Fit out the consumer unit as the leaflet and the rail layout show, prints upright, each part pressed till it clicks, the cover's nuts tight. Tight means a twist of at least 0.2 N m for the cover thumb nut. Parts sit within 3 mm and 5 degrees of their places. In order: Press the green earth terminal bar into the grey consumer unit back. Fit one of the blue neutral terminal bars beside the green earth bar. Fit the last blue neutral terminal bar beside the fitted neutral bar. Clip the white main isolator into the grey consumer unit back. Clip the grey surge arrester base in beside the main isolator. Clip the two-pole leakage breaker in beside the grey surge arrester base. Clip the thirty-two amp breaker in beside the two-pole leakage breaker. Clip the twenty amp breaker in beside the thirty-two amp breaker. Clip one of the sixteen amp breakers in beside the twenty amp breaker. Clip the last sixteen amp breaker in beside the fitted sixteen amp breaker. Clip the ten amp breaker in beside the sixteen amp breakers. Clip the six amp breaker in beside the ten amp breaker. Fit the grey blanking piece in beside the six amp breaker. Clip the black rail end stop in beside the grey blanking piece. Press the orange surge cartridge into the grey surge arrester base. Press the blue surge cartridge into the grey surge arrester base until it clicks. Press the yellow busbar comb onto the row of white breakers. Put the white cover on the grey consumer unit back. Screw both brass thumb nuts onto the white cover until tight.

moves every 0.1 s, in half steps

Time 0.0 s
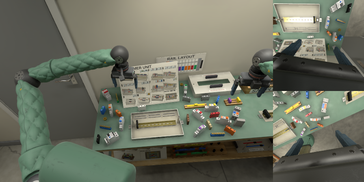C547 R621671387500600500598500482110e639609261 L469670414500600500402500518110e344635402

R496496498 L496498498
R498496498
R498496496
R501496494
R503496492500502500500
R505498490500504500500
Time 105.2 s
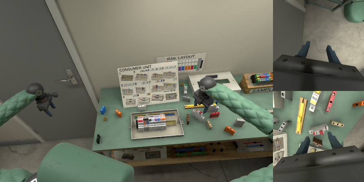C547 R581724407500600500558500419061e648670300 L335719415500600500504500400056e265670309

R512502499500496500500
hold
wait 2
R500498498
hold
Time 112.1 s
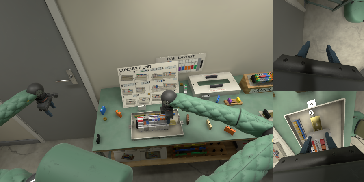C547 R528735397500600500504500400044e634676330 L335720415500600500504500400056e266670310

R500492496
R500490496e495490508
hold
hold
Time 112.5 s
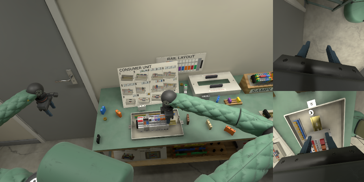C547 R528735397500600500504500400044e634675330 L335719415500600500504500400056e265670309

hold
R500490496500498500512
hold
hold
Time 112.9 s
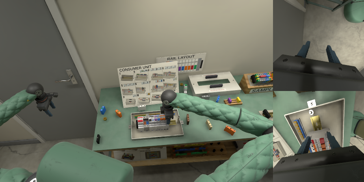C547 R528734397500600500504500400056e634674330 L335719415500600500504500400056e265670309

hold
R502498500
R502488500
R502472498
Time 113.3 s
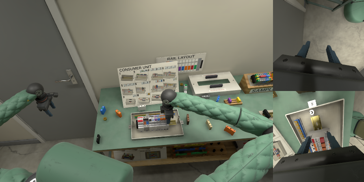C547 R528733398500600500505500400056e634674330 L335719415500600500504500400056e265670309

R502456498500502500500
R504446500500506500505
R509460507500516500500
R519484514500526500500
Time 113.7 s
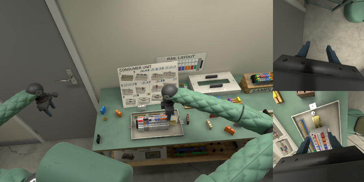C547 R528724398500600500499500400061e634670330 L335719415500600500504500400056e265670309

R530496525500544500500
R539498536500560500500e502498498
R544498540500570500500e502498498
R548498545500578500500e500498502
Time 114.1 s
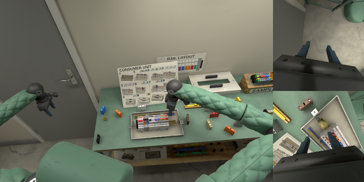C547 R537724407500600499453500412061e635670328 L335719415500600500504500400056e265669309

R548498547500580500500
R548496547502578500500
R548498547502578500500
R548500547500580500500
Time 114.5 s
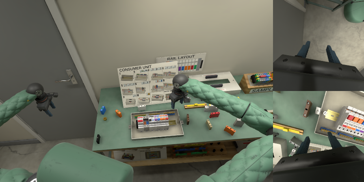C547 R545724416500600500415499447061e636670327 L335719415500600500504500400056e265670309

R548498547500578498500e493500513
R548496547502578498500e493498513
R548496545502578500500e493496513
R548500545500578500500
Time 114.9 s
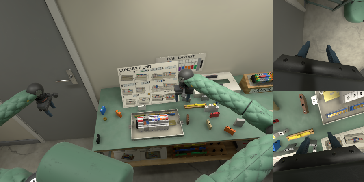C547 R557724428500600500400500510061e635670328 L335719415500600500504500400056e265670309

R548496547500580500500
R544498546500578498500
R541498550502580498500
R535498554502580500500
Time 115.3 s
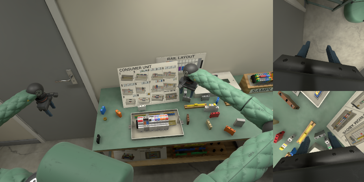C547 R565724439500600500423500563061e633670332 L335719415500600500504500400056e265670309

R525498557502578500500e474498544
R518498562500580500500
R512496563500578498500
R508498561500576498500
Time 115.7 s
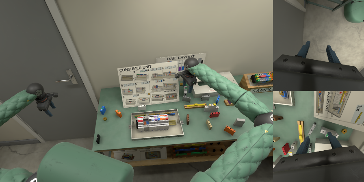C547 R568724453500600499471501596061e628670339 L335719415500600500504500400056e265670309

R508496559502574500500
R509496551502564500500
R508496539502550500500
R503498526500534500500
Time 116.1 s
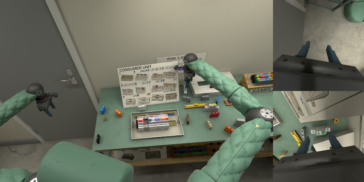C547 R569724463500600500510500600061e622670347 L335719415500600500504500400056e265670309

R503500512500518500500
R502500502502508498500
hold
R502498498500500500500
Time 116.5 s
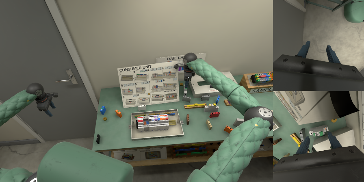C547 R570725465500600500519500598061e621671348 L335719415500600500504500400056e265670309

hold
hold
R500508498
R500520498
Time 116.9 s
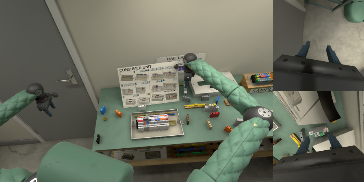C547 R570725465500600500519500598061e621671349 L335719415500600500504500400056e265670309

R500540498
R500556498500498500500
R500550496
R500530496502500500460e491510511
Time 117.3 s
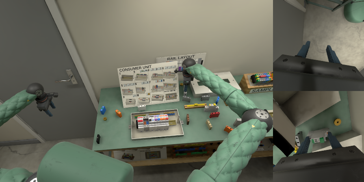C547 R569736465500600499518501598061e621675349 L335719415500600500504500400056e265670309

R500512498502500500460e491506509
R500500498500500500460e489504513
hold
hold
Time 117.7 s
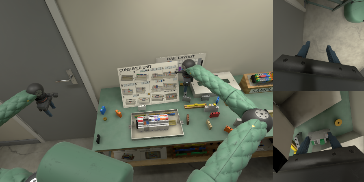C547 R569737465500600500518500598061e621675349 L335719414500600500504500400056e265670309

R502496498
R502498496500500500460
R502498496500500500490
R502496496500500500490
R502486498500500500490
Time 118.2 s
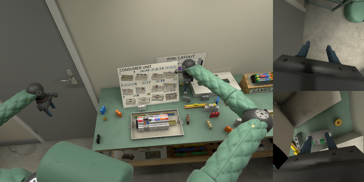C547 R569737465500600500518500598044e621675349 L335719415500600500504500400056e265670309

R500472498
R501440494500496500500
R501408490500490500500
R500392478502478502500
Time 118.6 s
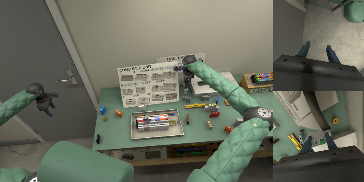C547 R569726464501600500515500599044e621671348 L335719415500600500504500400056e265670309

R497402466500462502500
R499428452500444500500
R496458441500430500500
R496484435500424500500e521496472
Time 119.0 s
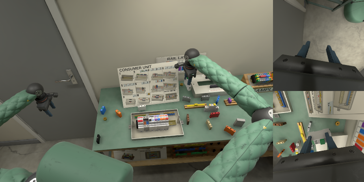C547 R569711455500600500476500597044e626665342 L335719415500600500504500400056e265670309

R494494433498420500500e521498470
R490498433498418500500e521500468
R486498436500420502500
R478498438500418502500
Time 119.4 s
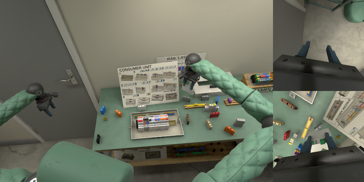C547 R566710441500600500426500567044e632665333 L335719415500600500504500400056e265670309

R472496441500420500500
R465498444500418500500
R461498446500418500500
R459498446498418500500
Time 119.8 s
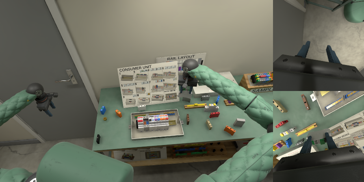C547 R559710430500600501401500513044e635666328 L335719415500600500504500400056e265670309

R459496446498418500500e500502500
R459496448500420500500e502498496
R459496448500418502500e500502500
R459498446500418502500e500506500
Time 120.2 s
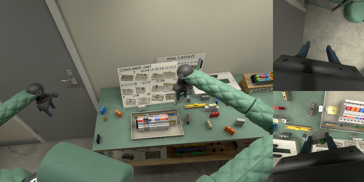C547 R552710420501600501408501462044e636666326 L335719415500600500504500400056e265670309

R461498446500420500500e500500500
R461500446500420500500
R459496448498420500500
R461498450498422500500
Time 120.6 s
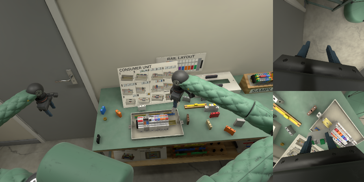C547 R543710409500600500446501416044e637666325 L335719415500600500504500400056e265670309

R463506450500426500500
R468522457500436502500
R477538468500452502500e497516506
R488554479500470500500
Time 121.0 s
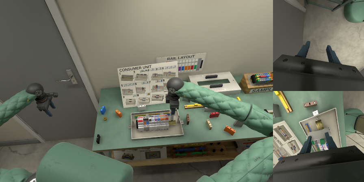C547 R535715399500600500497500400044e637669325 L335719415500600500504500400056e265670309

R493556489500484500500
R499544494
R500524496
R502506498
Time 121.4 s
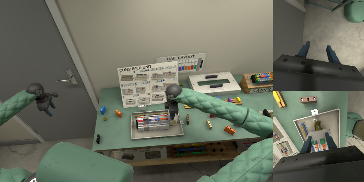C547 R534725398500600500504500400044e637673325 L335719415500600500504500400056e265670309

hold
hold
hold
R498506498
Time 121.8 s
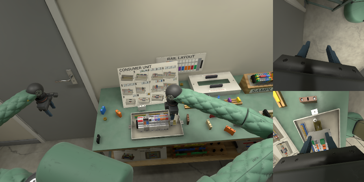C547 R534725398500600500504500400044e637673325 L335719415500600500504500400056e265670309

R494514497
R494526497
R496532496
R498532496
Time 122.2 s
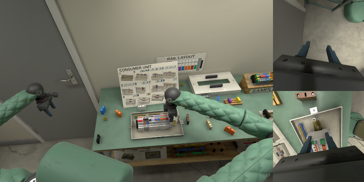C547 R532731398500600500504500400044e636676326 L335719415500600500504500400056e265670309

R500528498
R502522498
R502518498
R500518498e495506508
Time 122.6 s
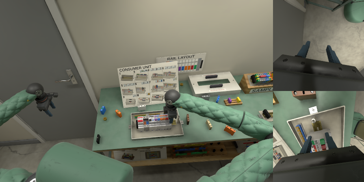C547 R532735398500600500504500400044e636678326 L335719414500600500504500400056e265670309

R500524498e495508508
R500530498e495512508
R500536498
R502538498
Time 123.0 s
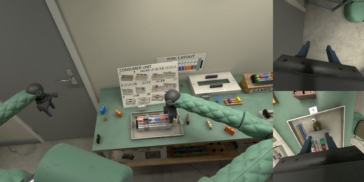C547 R532735398500600500504500400044e636677326 L335719414500600500504500400056e266669310

R502536498
R500524498
R500512498
R500500498
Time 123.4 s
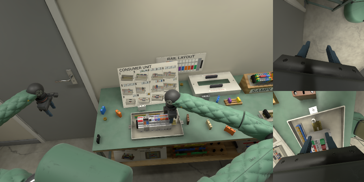C547 R532735398500600500504500400044e636677326 L335720415500600500504500400056e266670310

R500492498
hold
R500490498
hold
